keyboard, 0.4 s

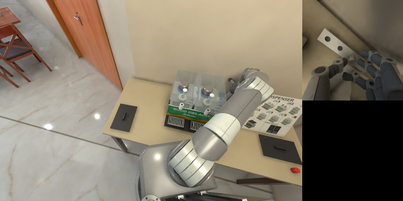R 668 852 619, 6 100 7, 92 -8 39, 28, tips 0 -27 176, 30 31 178, 0 25 178, -30 -16 152. Base. Camera 921, 0 82 57, 100 0 0

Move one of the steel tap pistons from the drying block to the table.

> f3 x16 thumb 0 8 -1 middle 0 -10 -2
